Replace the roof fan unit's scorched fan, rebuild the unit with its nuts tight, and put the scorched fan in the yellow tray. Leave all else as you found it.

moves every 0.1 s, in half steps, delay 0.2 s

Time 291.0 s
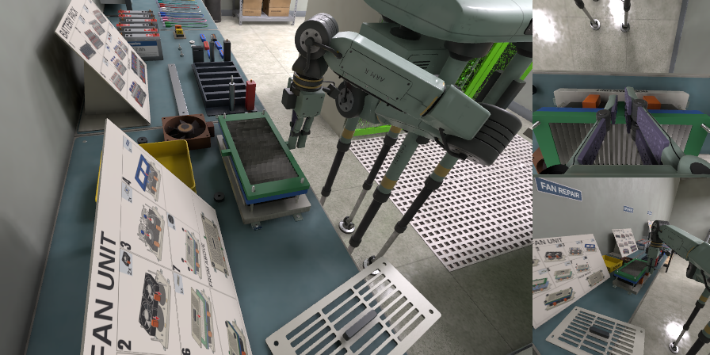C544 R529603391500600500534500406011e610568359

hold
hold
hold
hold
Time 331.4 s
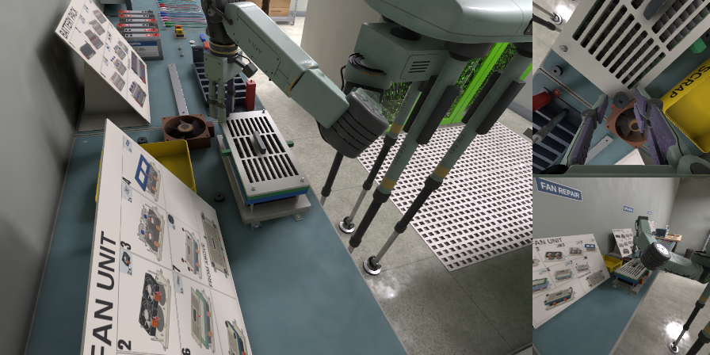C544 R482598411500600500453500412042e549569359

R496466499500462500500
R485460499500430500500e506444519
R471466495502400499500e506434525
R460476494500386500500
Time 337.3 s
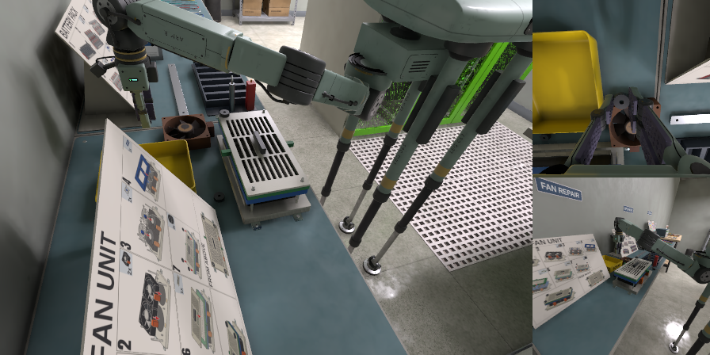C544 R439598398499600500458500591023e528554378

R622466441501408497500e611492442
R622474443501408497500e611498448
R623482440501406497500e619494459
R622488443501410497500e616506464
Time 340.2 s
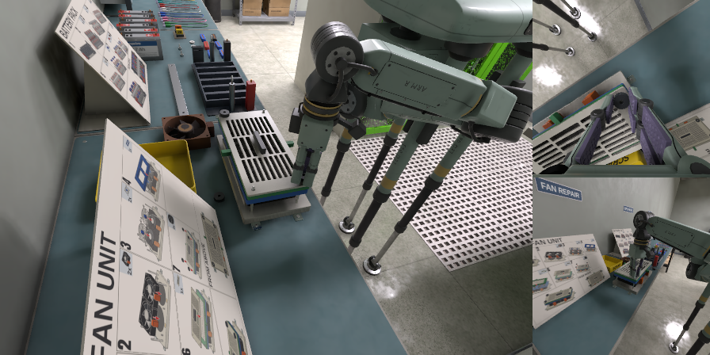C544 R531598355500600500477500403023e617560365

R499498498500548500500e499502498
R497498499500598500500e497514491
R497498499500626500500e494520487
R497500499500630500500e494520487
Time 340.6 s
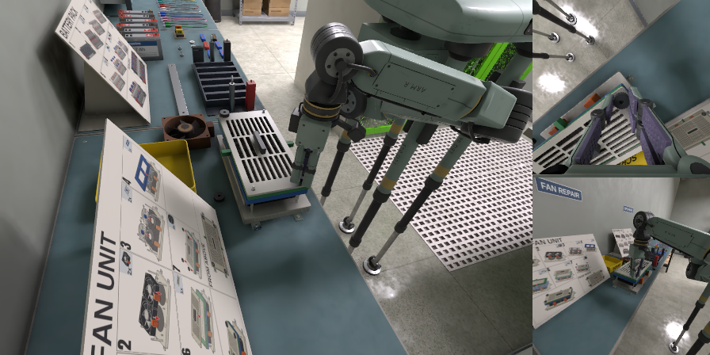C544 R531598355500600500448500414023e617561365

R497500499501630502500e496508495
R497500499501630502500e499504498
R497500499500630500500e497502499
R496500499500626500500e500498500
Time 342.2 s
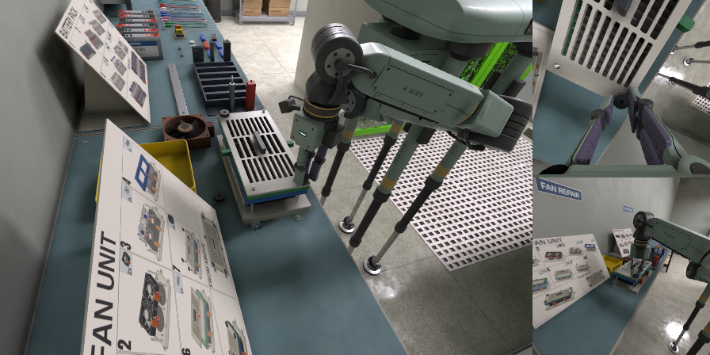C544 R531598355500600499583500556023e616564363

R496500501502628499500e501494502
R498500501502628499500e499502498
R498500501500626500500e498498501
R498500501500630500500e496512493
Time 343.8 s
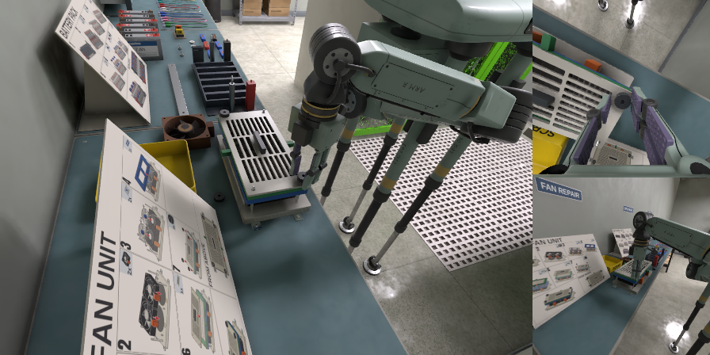C544 R530598355500600500585499447032e617559366

R500500500501374502500e500502500
R500500500500372500500e500502500
R500498500500374500500e497502499
R500500500500372500500e497500499
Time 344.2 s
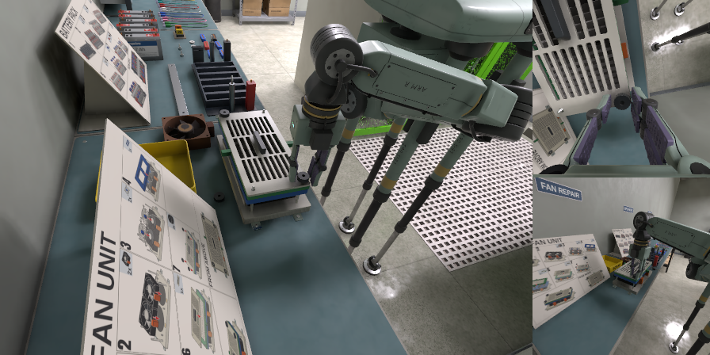C544 R530598355500600500594500533032e617560366

R500500500500372500500e500500500
R500500500500372500500e500498500
R500500500500372500500e500500500
R500500500500372500500e500500500
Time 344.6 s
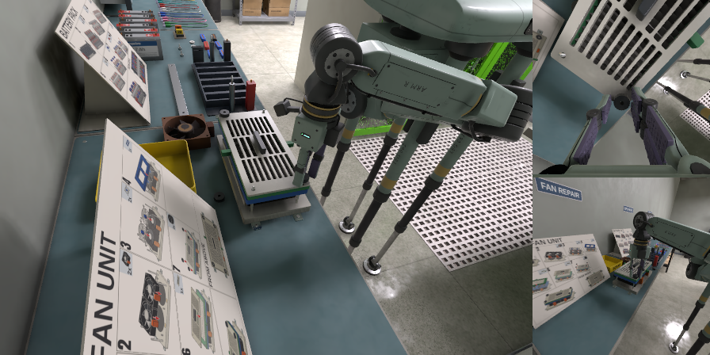C544 R530598355500600500533500594032e617560366

R500500500500372500500e500502500
R500498500500372500500e500500500
R500500500500374500500e499502498
R500500500500374500500e502500499
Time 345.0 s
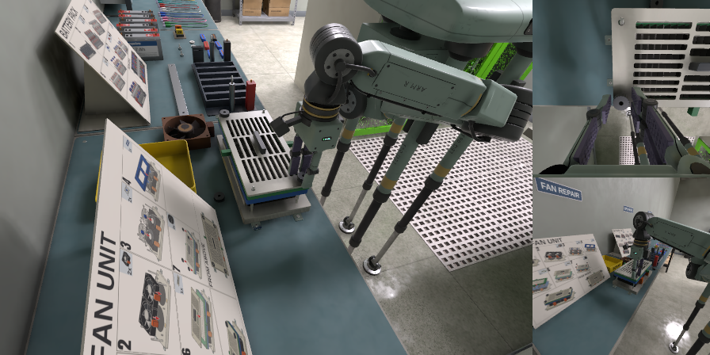C544 R530598355500600500447500585032e617560366

R500500500500372500500e500500500
R500500500500372500500e501498502
R500500500500372500500e500500500
R500500500500374500500e502500499
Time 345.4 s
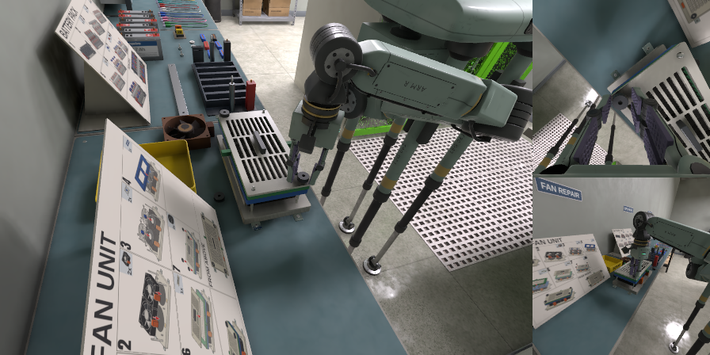C544 R530598355500600500401500512032e617559366

R500500500500376500500e500500500
R500500500500376500500e500502500
R500500500500372500500e500502500
R500498500500382500500e501496502
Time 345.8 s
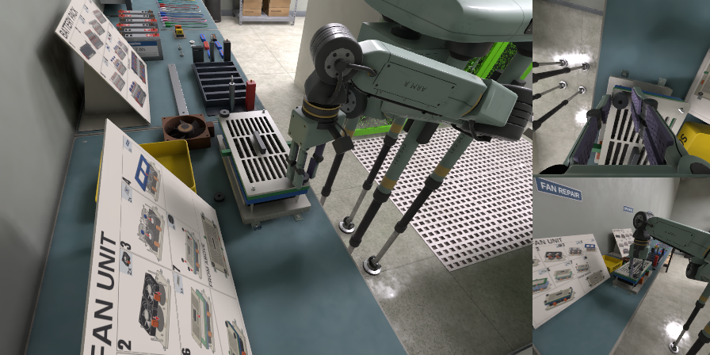C544 R530598355500600500428500430032e617559366

R500500500500420500500
hold
hold
hold
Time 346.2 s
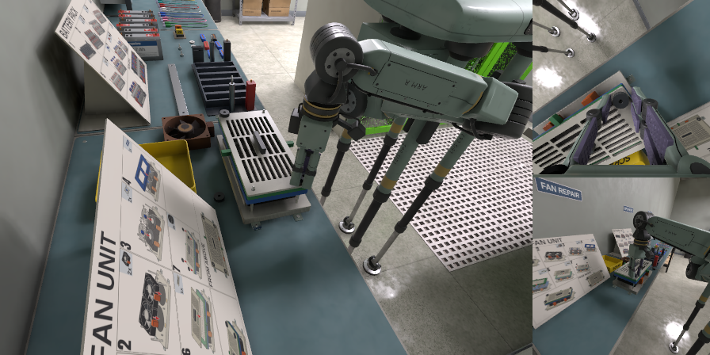C544 R530598355500600500477500403032e617558366

R500500500500550500487
R500500500500598500500e496532482
R498500501500622500500e494530483
R500500500500628500500e498510494
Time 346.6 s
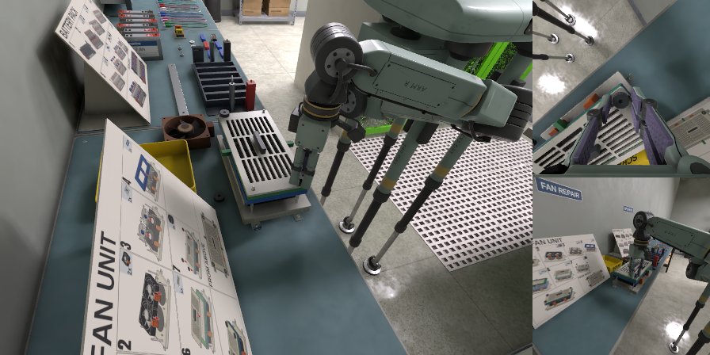C544 R530598355500600500447500415026e617562364

R499500498500628500500e496512493
R497500497498626501500e499506496
R497500497499628503500e498498501
R497500497501626502500e501496502
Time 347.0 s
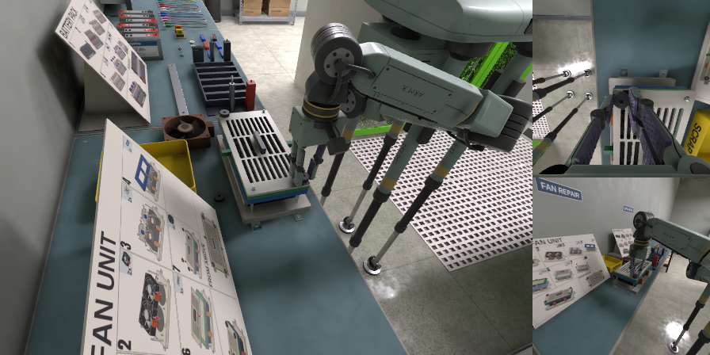C544 R531598355501600500401501488023e616564363

R495500497501624502500e500500500
R495500497499626503500e501496502
R496500499499628503500e499504498
R496500499499628503500e497506497
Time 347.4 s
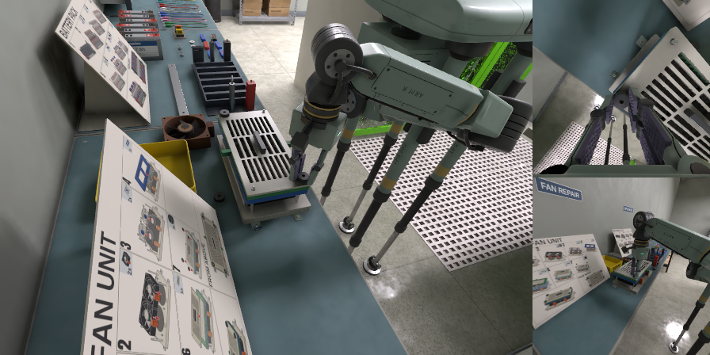C544 R531598355501600500428500569023e616564363

R496500499501626502500e498498501
R496500499501628502500e498498501
R496500501501628502500e500500500
R494500502501628502500e501496502
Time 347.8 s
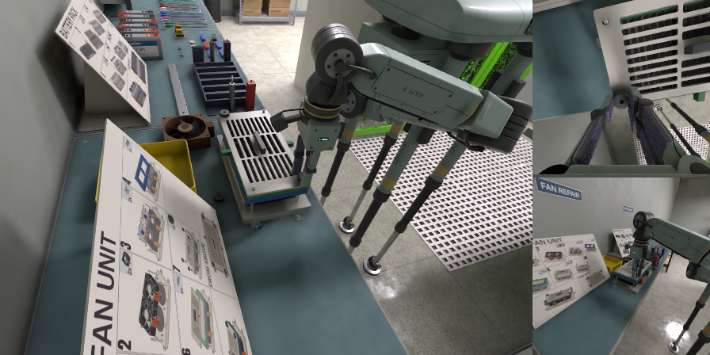C544 R531598355501600500509500600023e616564363

R496500501501628502500e501496502
R496500501501628502500e499504498
R496500501500628500500e499502498
R497500503500628500500e497502499
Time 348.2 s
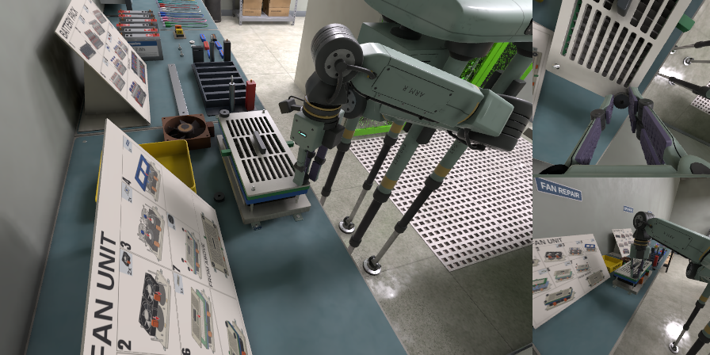C544 R531598355500600500583500556023e616564363

R497500503500628500500e499502498
R497500503500626500500e501496502
R499500503500628500500e501494502
R498500501500626500500e497502499
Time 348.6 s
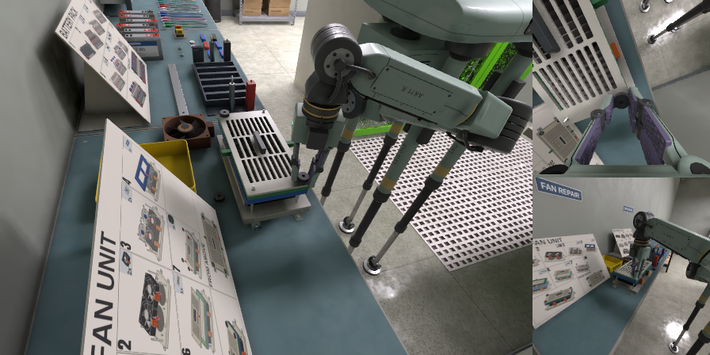C544 R531598355500600499595500469023e616564363

R498500501500628500500
R498500501500620500500e491530484
R498500501500578500500
R498500501500530500500e500498500
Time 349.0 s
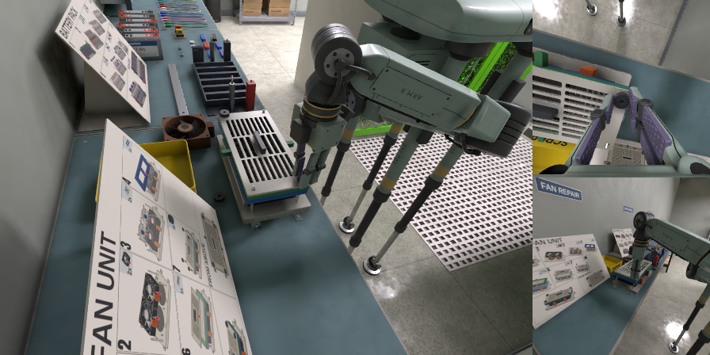C544 R530598355500600500537500407023e615568361

hold
hold
R498500501500450500510
R498500501500400500509e513454525
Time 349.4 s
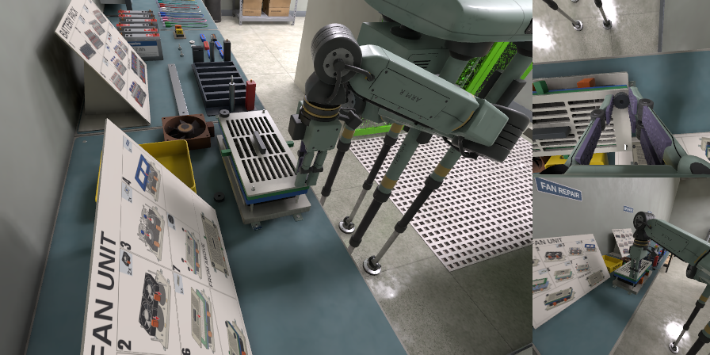C544 R530598355500600500525500403023e615567361

R500500500500374500500e513452527
R500500500501374502500e508474516
R499500498501374502500e504490507
R500500500500374500500e501498502
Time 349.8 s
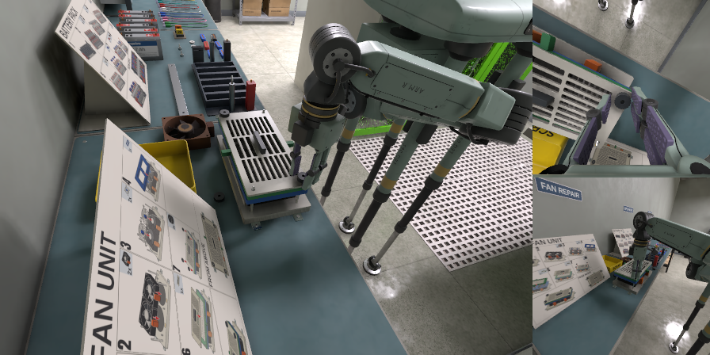C544 R530598355500600500585500448032e617560365

R500498500500374500500e497500499
R500500500500372500500e499502498
R500500500500374500500e500500500
R500502500500372500500e501498502
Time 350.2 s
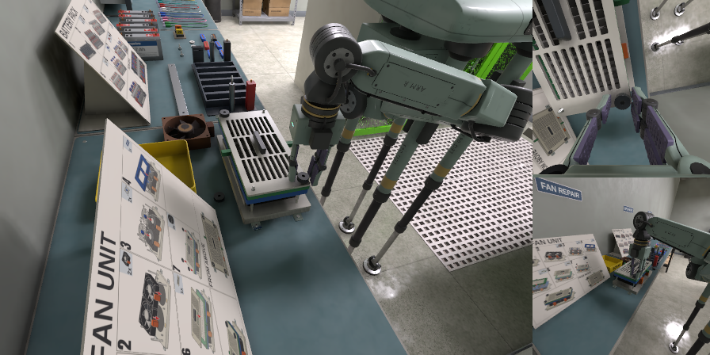C544 R530598355500600500594500533032e617560365

R500500500500372500500e500500500
R500500500500374500500e502500499
R500500500500374500500e502500499
R500500500500372500500e502502499
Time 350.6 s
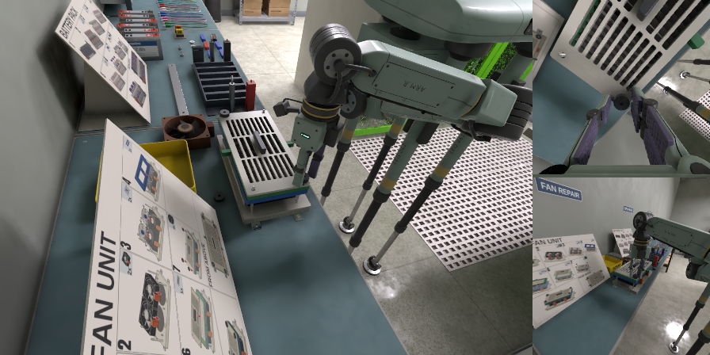C544 R530598355500600500533500594032e617559366

R500500500500372500500e502504499
R500500500500374500500e500502500
R500500500500372500500e500500500
R500498500500372500500e499502498
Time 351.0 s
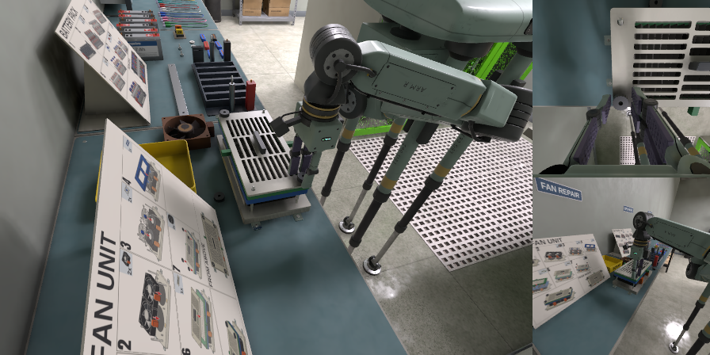C544 R530598355500600500448500585032e617560365

R500500500500372500500e502502499
R500500500500372500500e503498501
R500500500500372500500e503498501
R500500500500374500500e500500500
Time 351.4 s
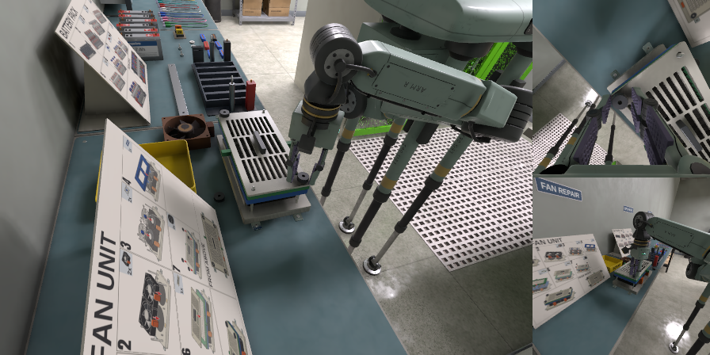C544 R530598355500600500401500512032e617560366

R500500500500372500500e500502500
R500500500500376500500e500500500
R500500500500374500500e500500500
R500500500500382500500e500500500
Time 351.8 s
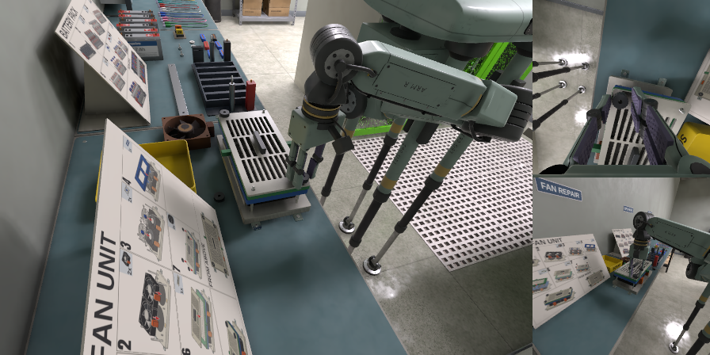C544 R530598355500600500429500430032e617560366

R500500500500424500500
R500498500500468500500
R500500500
hold
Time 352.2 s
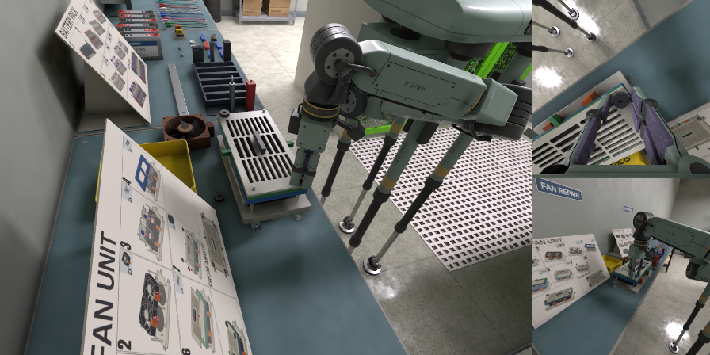C544 R530598355500600500477500403032e617559366

R500500500500508500486
R500500500500550500500
R500500500500596500500e496524487
R500502500500622500500
